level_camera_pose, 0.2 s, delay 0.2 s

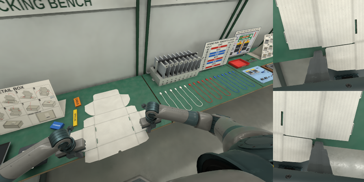R 87 760 347, 0 100 0, 94 0 34, 0. L -337 760 190, 0 100 0, 94 0 34, 0. Base. Camera 772, 0 72 70, 100 0 0
R522690337500600500594500534000 L416690297500600500594500534000 B500500500

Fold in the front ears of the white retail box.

R519689336500600500594500535000 L418689299500600500594500534000
